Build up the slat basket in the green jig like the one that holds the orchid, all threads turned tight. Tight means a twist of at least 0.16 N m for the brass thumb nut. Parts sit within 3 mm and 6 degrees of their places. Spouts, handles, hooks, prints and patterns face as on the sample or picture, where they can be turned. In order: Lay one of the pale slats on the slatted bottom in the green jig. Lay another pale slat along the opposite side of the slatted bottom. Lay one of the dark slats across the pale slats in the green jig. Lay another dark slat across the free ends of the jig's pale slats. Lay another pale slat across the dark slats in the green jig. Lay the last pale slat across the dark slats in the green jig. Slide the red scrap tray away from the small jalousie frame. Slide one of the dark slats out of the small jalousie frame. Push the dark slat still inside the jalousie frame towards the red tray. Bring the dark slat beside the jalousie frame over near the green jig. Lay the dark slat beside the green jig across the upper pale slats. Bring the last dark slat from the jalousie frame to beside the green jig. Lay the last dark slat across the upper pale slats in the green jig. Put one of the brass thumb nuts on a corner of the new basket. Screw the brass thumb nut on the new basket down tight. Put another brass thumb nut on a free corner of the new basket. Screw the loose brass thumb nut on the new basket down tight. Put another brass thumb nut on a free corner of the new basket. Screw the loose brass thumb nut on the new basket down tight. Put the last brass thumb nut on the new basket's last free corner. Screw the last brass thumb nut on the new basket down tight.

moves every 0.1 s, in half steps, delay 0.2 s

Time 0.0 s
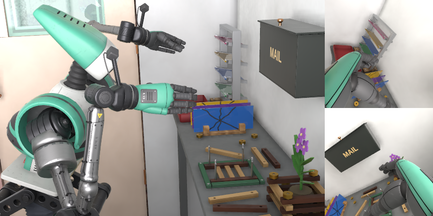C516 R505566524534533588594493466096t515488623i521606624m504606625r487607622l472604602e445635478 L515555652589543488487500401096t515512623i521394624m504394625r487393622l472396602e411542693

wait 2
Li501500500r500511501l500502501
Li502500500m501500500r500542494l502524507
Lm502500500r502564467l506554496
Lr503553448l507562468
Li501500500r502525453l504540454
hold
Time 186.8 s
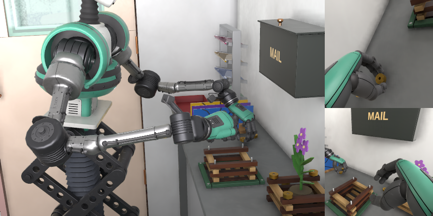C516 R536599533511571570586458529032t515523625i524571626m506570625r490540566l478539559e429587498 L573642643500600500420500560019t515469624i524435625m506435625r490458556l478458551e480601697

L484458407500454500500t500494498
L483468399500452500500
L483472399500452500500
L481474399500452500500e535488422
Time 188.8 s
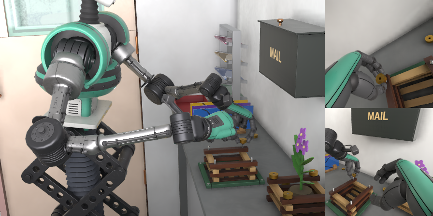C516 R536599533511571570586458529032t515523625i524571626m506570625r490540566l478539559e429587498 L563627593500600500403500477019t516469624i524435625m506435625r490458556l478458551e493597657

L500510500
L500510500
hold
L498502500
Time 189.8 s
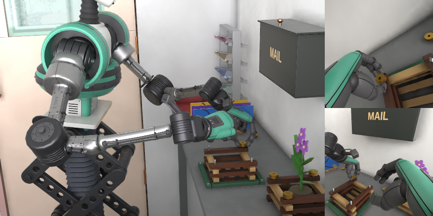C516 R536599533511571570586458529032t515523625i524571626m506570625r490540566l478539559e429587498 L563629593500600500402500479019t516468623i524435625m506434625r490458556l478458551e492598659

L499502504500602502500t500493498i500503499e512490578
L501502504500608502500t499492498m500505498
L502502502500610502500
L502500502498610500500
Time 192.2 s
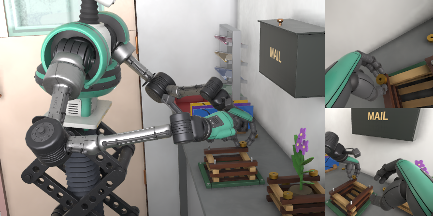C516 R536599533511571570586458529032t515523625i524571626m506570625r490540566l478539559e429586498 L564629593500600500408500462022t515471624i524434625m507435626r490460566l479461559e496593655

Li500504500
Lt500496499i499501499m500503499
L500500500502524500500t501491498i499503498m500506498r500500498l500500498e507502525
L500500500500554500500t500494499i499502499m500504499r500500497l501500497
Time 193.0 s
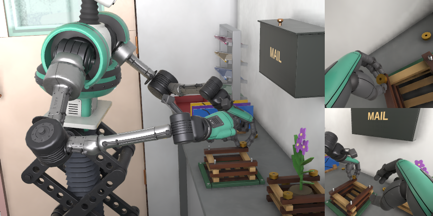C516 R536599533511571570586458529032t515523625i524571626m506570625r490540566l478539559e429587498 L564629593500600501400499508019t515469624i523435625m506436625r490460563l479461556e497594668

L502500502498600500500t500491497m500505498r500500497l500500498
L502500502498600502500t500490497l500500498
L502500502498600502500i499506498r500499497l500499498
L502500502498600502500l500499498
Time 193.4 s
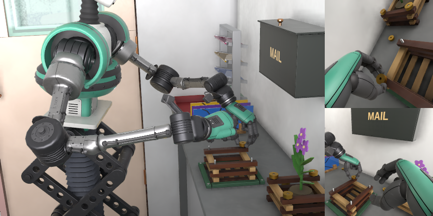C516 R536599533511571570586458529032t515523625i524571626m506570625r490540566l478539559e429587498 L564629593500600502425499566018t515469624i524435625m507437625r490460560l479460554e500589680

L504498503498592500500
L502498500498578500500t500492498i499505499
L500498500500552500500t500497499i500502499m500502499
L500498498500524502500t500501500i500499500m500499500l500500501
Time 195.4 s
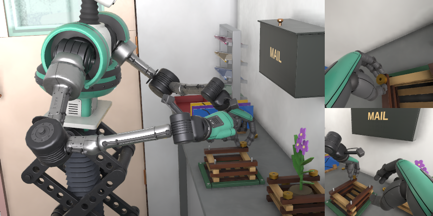C516 R536599533511571570586458529032t515523625i524571626m506570625r490540566l478539559e429587498 L564629593500600500409500458021t515471624i524436625m507435626r490460566l479461560e498591656

Lt500495499i499501500m500505499r500500499l500500499
L500500500500502500500i499501499m500504499r500500497l500500497
L500500500500524500500t500494498i500503499l501500497
L500500502500552500500t500493498m500504499r500500497
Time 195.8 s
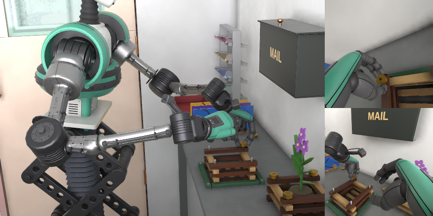C516 R536599533511571570586458529032t515523625i524571626m506570625r490540566l478539559e429587498 L564629593500600501410500457020t515470624i524436626m506436626r490460566l479461559e498591656

L500500502500578500500i500503499r500500497l501499497e506502575
L500500502500592502500t500492498i499504499m500505498
L500500502500598502500t500491498r500500497
L500500502500600500500t500490497i499504499m500506498r500500497l500500498
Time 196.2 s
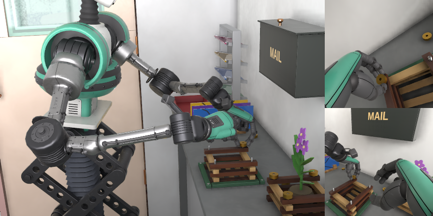C516 R536599533511571570586458529032t515523625i524571626m506570625r490540566l478539559e429587498 L564629593500600501400500498019t515470624i524437625m506436626r490460562l479461556e499592669

L499500504498602500500i499505499l500500498
L501500504498600502500r500499497l500500498
L504500503498600502500l500499498
L504500503498600502500
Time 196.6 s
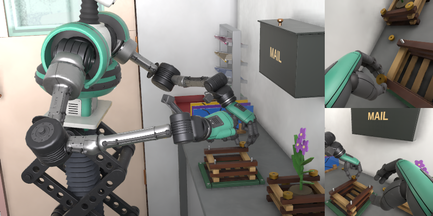C516 R536599533511571570586458529032t515523625i524571626m506570625r490540566l478539559e429587498 L564629594500600502424499566018t516469624i524436625m506436625r490460559l479460553e501588681

L504500503498592500500
L502500500498578500500t499491498i500504499m500505498r500499499
L500498498500552502500t500496499i500502499m500502499
L500498498500524502500t500501500i500499500m500499500r500500501
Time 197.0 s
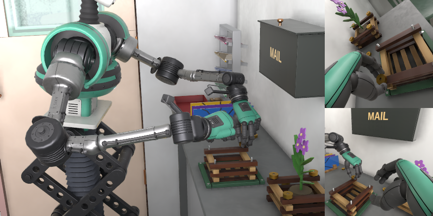C516 R536599533511571570586458529032t515523625i524571626m506570625r490540566l478539559e429587498 L564629594501600501489499599018t516470624i524437625m507437625r490459557l479459552e505582676

L500500498500482500500t500501500r500501501
L500500500500444500500t500501500i500498500m500498500
L498500502500420500500t500502500i500497500m500497500
L498500500500408500500t500503500i500496500m500497500
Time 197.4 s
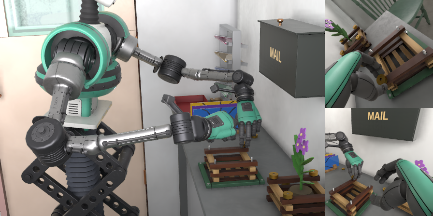C516 R536599533511571570586458529032t515523625i524571626m506570625r490540566l478539559e429587498 L565629593500600501488499599021t516472624i524436625m507435625r490459557l479459551e505583677

L498500498500402500500t500502500
L500498498500400500500m500498500r500500501l500501501
L500498498500398498500t500501500r500501503l501502503e490520470
L498500498500398498500t499501500r500501506l500501505
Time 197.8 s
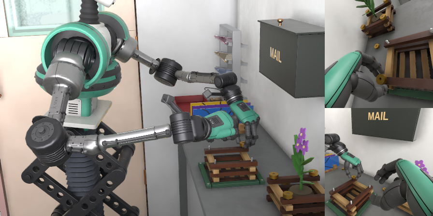C516 R536599533511571570586458529032t515523625i524571626m506570625r490540566l478539559e429587498 L564629594499600501423499563027t516474624i524432625m507432625r490459558l479460552e501588680

L498498498500398500500
L500500500502400500500t499499500i500501500m500502500r499500506l500500505
L500500500502408500500t500496500i500504500m500505500e499498417
L496500499502420500500m500505500
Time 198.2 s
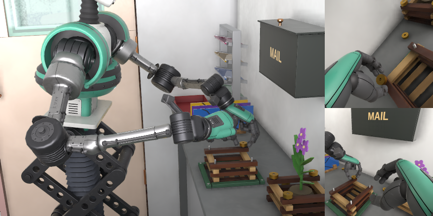C516 R536599533511571570586458529032t515523625i524571626m506570625r490540566l478539559e429587498 L564629593500600500400500504028t515475624i524432625m507431625r491460563l478461556e499591667

L496498499502448500500t500496500i500505500m500505500
Lt500496500i500505500m500506500
L498500500t500499500i499500500m500501499
Lt501497499i499501499m500503498r500499499
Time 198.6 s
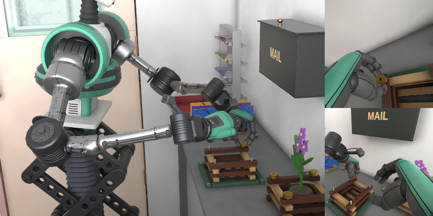C516 R536599533511571570586458529032t515523625i524571626m506570625r490540566l478539559e429587498 L564629593500600500410500457021t515471624i524435626m507435626r490460566l479461559e499590657

Lt501492498i499503499m499504498r500500497l500499498
L498500500502524500500t501489497i499506498m499506498l501500497
L500500500500554500500r500500497l501499497
L500500502500578502500i499507498m500507497r500500497l501499498
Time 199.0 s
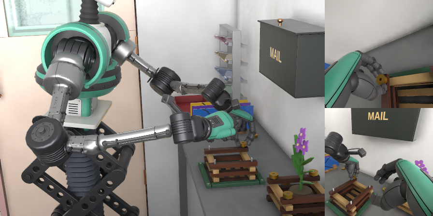C516 R536599533511571570586458529032t515523625i524571626m506570625r490540566l478539559e429587498 L564629593500600501409500459019t515470624i524435625m506436626r490460565l478461558e499590658

L500500502500592502500m500506498r500500497l501499498e507496584
L498500502500598500500r500500497l500500498
L498500502498600500500r500500497l500500498
L500500502498600502500
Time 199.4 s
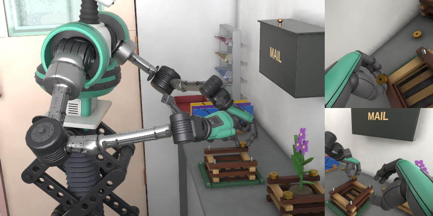C516 R536599533511571570586458529032t515523625i524571626m506570625r490540566l478539559e429587498 L564629593500600502401499516018t516470624i523436625m506437625r490460561l479460555e500590674

L500500502498600502500t499490497r500499497l500499498
L500500502500600502500
L502500502500600502500
L502500500498592502500r500499499l500499498
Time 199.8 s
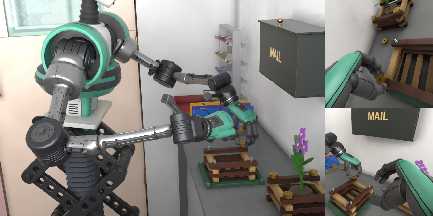C516 R536599533511571570586458529032t515523625i524571626m506570625r490540566l478539559e429587498 L564629593500600502437499578018t516469624i523436625m506437625r490460558l478459553e503585682

L502500500496578501500t499492498i500505499m500505498l500499499
L500498500498552500500t500496499i500502499m500502499
L500498500500524500500t500499500i500499500m500499500r500501501l500501501
L500500500500482500500t500501500i499498500m500498500l500501501
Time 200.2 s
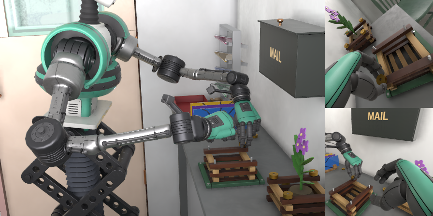C516 R536599533511571570586458529032t515523625i524571626m506570625r490540566l478539559e429587498 L564629593500600500494500600018t516470624i524436625m506437625r490459557l478458551e506581675

L500500500500444500500t500502500i500498500m500498500
L498500502500418500500t500502500i500498500m500498500
L498500500500406500500t500503500i500497500m500497500
L498500500500402500500t500502500i500498500
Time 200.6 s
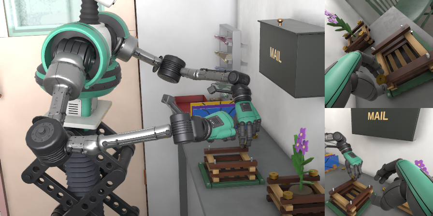C516 R536599533511571570586458529032t515523625i524571626m506570625r490540566l478539559e429587498 L564629594500600501465499594023t516472624i524434625m506435625r490460558l478459552e504583680

L500500498500400500500i500499500
L500498498500400500500m500498500r500500501l501500501
L500498498500400500500m500499500r500500502l501502503e495518449
L500500500500398500500t500501500r500499505l501502503
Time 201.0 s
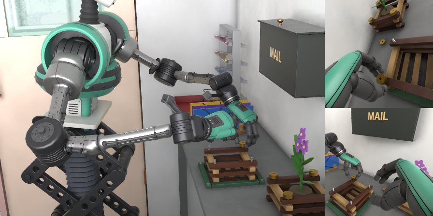C516 R536599533511571570586458529032t515523625i524571626m506570625r490540566l478539559e429587498 L564629593499600501412499548027t515474624i524432625m506432625r490460558l478459552e501588679

L500500500502398498500t500499500i500501500m500502500r500500507l501501507
L498500500502408500500t500496500i500504500m500505500
L496500497502420500500m500505500e498492421
L496500499502448500500t500496500i500504500m500505500l500500501
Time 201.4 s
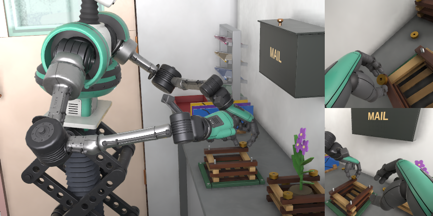C516 R536599533511571570586458529032t515523625i524571626m506570625r490540566l478539559e429587498 L564629593500600500402500479025t515473624i524433625m506433626r490460565l479461559e500590664

Lt500502500i500504500m500505500
L498500502502496502500t500499500i500501500m500502499
Lt500495498i499502499m500503498r500500499l500500499
Lt501489498i499503499m500504498r500500497l500500497
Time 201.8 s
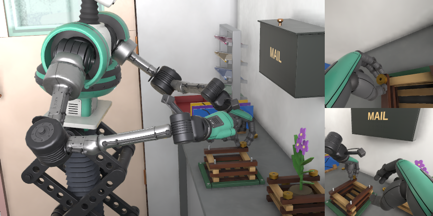C516 R536599533511571570586458529032t515523625i524571626m506570625r490540566l478539559e429587498 L564629593500600500410500457021t515473624i524437625m506437626r490460566l479461560e500589657

L500500500500508500500t501489497i499505498m500506497l501500497
L500500500500536500500r500500497
L500500500500564500500t500493498i500504499m500505498r500500497l501499497
L500500500500584500500t500494499
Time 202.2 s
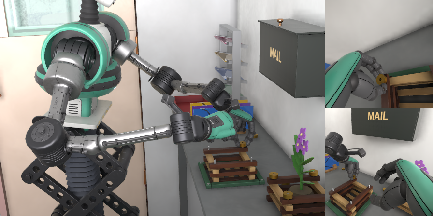C516 R536599533511571570586458529032t515523625i524571626m506570625r490540566l478539559e429587498 L564629593500600501408500462018t515470624i523437625m506437625r490460563l479461557e500590660

L500500502500594500500r500500497e505492583
L498500502500600502500t500491498r500500497l500500498
L498500500500600502500t500490497i499504499m500505498l500500498
L500500500498600502500t500490497i499505499m500506498r500499498l500500498
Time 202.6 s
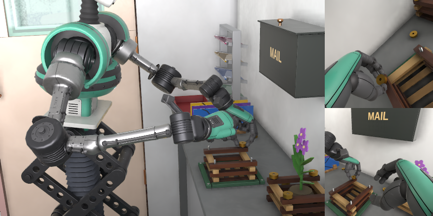C516 R536599533511571570586458529032t515523625i524571626m506570625r490540566l478539559e429587498 L564629593500600502403500523019t515471624i524437625m506437625r490460560l479460554e501588676

L500500502498600502500l500499498
L500500502498600500500r499499499
L502500500498596500500r499499499
L502500500498586502500
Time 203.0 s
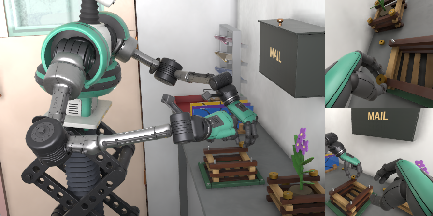C516 R536599533511571570586458529032t515523625i524571626m506570625r490540566l478539559e429587498 L564629594500600502443498582018t515470624i524437625m506436625r491459558l479459552e504583682

L500500500498570502500t500493499i499503499m500504499
L500498500500542502500t500498500i500501500m500501500
L500500500500508500500t500501500i500499500m500499500r500501500
L500500500500466500500i500498500m500498500
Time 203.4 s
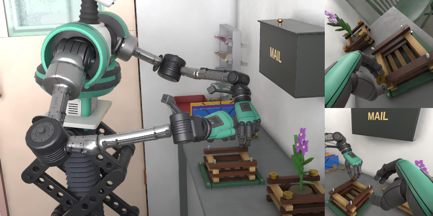C516 R536599533511571570586458529032t515523625i524571626m506570625r490540566l478539559e429587498 L564629593500600500497500600019t515471624i524437625m506437625r490458557l478459551e507580675

L500500502502434500500t499501500i500498500m500497500
L498500502502414500500t500502500i500497500m500497500
L498500500500404498500i500497500m500497500
L498500498498400498500i500497500
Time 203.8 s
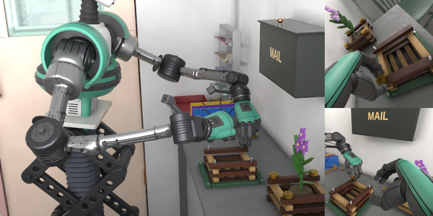C516 R536599533511571570586458529032t515523625i524571626m506570625r490540566l478539559e429587498 L564629594499600502459498591024t515473624i524435625m506433626r490459557l478459551e505582681

L500498498498398500500r500500501l500500501
L500500498500398500500r500500504l501502502e495520459
L500500498502400500500t500501500r500501504l500502505
L500498498502400498500r500500506l500501503
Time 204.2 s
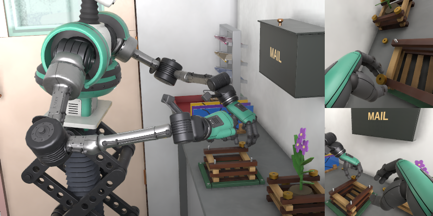C516 R536599533511571570586458529032t515523625i524571626m506570625r490540566l478539559e429587498 L564629594499600500413499549027t515474624i524432625m506431626r490459557l478459552e502587679

L500498500502402500500t500496500i500504500m500505500r500500506l500500506
L498500500502412500500t500495500i500505500m500506500
L496500499502430500500i500505500m500506500e497492429
L496500499502460500500t500498500i500505500m500506499
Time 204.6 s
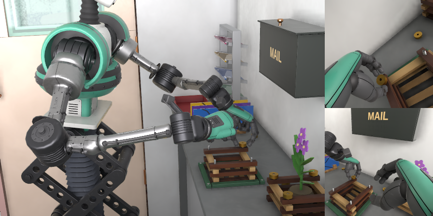C516 R536599533511571570586458529032t515523625i524571626m506570625r490540566l478539559e429587498 L564629593500600500402500480025t515473624i524433625m506434626r490460564l478461557e501589663

Li500501500m500503499
Lt501495499i499502499m500504498r500500499l500500499
Lt501490497i499504498m499506497r500500497l501500497
L498500500500510500500t501488497i499505498m499507497
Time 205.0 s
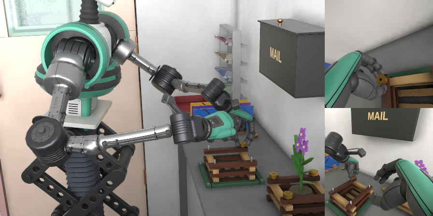C516 R536599533511571570586458529032t515523625i524571626m506570625r490540566l478539559e429587498 L564629593500600501410500457020t515471625i524437626m507436626r490460566l478461560e501588658

L498500500500536500500r500500497
L500500500500562502500i499505499r500500497l501500498
L500500500500584502500l500500498e506498577
L500500500500596500500r500500497l500500498
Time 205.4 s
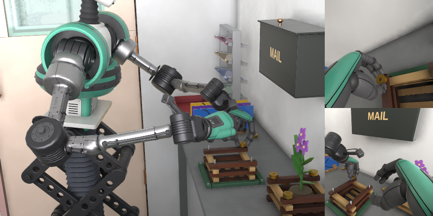C516 R536599533511571570586458529032t515523625i524571626m506570625r490540566l478539559e429587498 L564629593500600501402500480018t515469624i524437625m506436626r490460562l479461556e501589664

L500500502500598500500r500500497l500500498
L500500502498598502500
L500500500498600502500r500499497l500499498
L500500500498600502500
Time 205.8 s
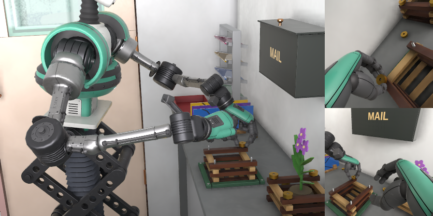C516 R536599533511571570586458529032t515523625i524571626m506570625r490540566l478539559e429587498 L564629593500600502408499540018t515469624i524437625m506436626r490460559l479460554e502586680

L500500500498600502500
L502500500498596500500t500490497r500499499l500499499
L502500500498588500500
L500500500498570500500t499493498i500503499m500504499
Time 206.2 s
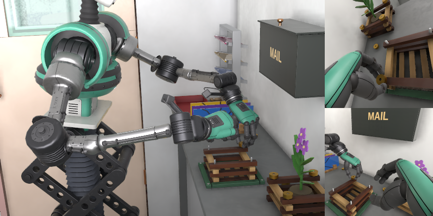C516 R536599533511571570586458529032t515523625i524571626m506570625r490540566l478539559e429587498 L564629593499600501459499591018t515470624i523437625m506437625r490459557l478460552e505581681

L500500500500542500500t500498500i500501500m500501500
L500500500500508500500t500501500i500499500m500499500r500501500l500501501
L500500500500466500500t500501500i500498500m500498500
L500500502502434500500t500501500i500497500m500497500
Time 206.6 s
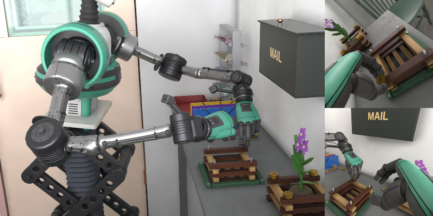C516 R536599533511571570586458529032t515523625i524571626m506570625r490540566l478539559e429587498 L564629593500600501499499600019t516471625i524437625m506437626r490459557l478459552e507579675

L498500500500416500500t500502500i500497500m500497500e488508543
L498500500500408500500t500503500i499496500m500496500
L498500498500402500500r500500501
L498500498500400500500i500498500r500500503l501501502
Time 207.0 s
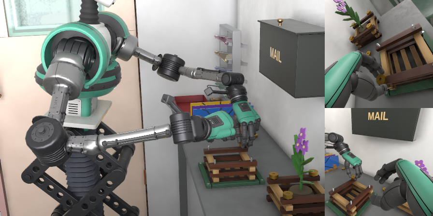C516 R536599533511571570586458529032t515523625i524571626m506570625r490540566l478539559e429587498 L564629594499600501445499583025t515473625i524433625m506433626r490459557l478460552e505581683

L498498498500400498500r500501504l501501504
L500498498500398498500r500500506l501501503
L500498498502398500500
L500500500502402500500t500496500i500503500m501504500r500500505l500500504e499506415
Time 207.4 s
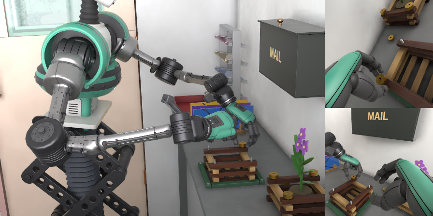C516 R536599533511571570586458529032t515523625i524571626m506570625r490540566l478539559e429587498 L564629593500600500403500525029t515475624i524431625m506431626r490460561l479461556e502587676

L498500500502412500500t500495500i500505500m501506500
L498500500502426500500t500495500
L496500499502456500500t500495500i500505500m500506500
Lt500501500i500505500m500501499
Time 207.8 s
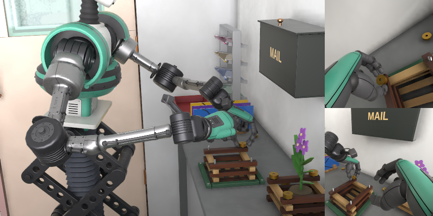C516 R536599533511571570586458529032t515523625i524571626m506570625r490540566l478539559e429587498 L564629593500600500405500468022t515472625i524435625m507435626r491460566l479461559e502588660

Lt501497499i500502499m499503498
Lt501493498i499503499m499505498r500499498l500500498
L498500500502508502500t502487497i499504498m499506498r500500497l501500497
L498500500500532500500t501492498i499504499m500504499
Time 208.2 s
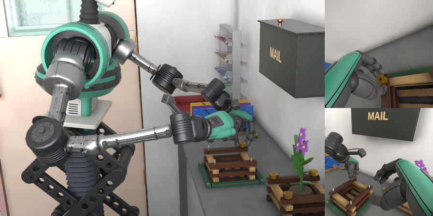C516 R536599533511571570586458529032t515523625i524571626m506570625r490540566l478539559e429587498 L564629593500600501410500456020t514471625i524436626m506436625r491460566l479461560e501587658

L498500500500560500500m500504498r500500497l501499497e506500561
L498500502500582502500r500500497
L500500502500594502500i499505498m500505498l500500498
L500500502498600502500t500492498i499506498r499500497l500500498
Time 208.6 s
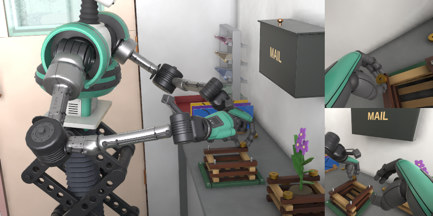C516 R536599533511571570586458529032t515523625i524571626m506570625r490540566l478539559e429587498 L564629593500600501401500485018t515469624i524435626m506436625r491460562l479460556e502587669

L498500502498600500500t500491497m500505498l500500498e505478567
L498500502498600500500t500490497i499506498r500500497l500499498
L500500502498600502500r500499498l500499498
L502500500498598502500r500499498
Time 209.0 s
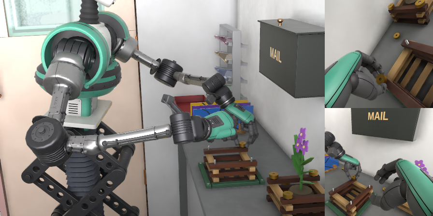C516 R536599533511571570586458529032t515523625i524571626m506570625r490540566l478539559e429586498 L564629594500600502422499562018t515469624i524436625m506437625r490460559l479460553e503583682

L502498500498594502500
L502498500498586502500r500499499l500499499
L502498500498574500500t500492498i500504499m500504499
L502498498498546500500t500497500i500502500m500501500
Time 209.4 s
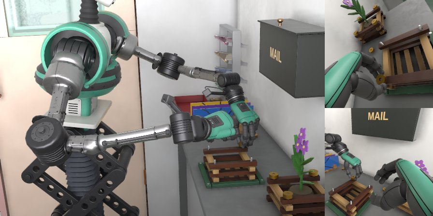C516 R536599533511571570586458529032t515523625i524571626m506570625r490540566l478539559e429586498 L564629594499600501478499598018t515470624i523436625m506437625r490459557l478459552e506579680

L500498498500516500500t500501500i500499500m500499500r500501501l500501501
L500498500502474500500t500501500m500498500
L500500500502438500500t500501500i500498500m500498500
L498500502500418498500t500502500i500497500m500497500
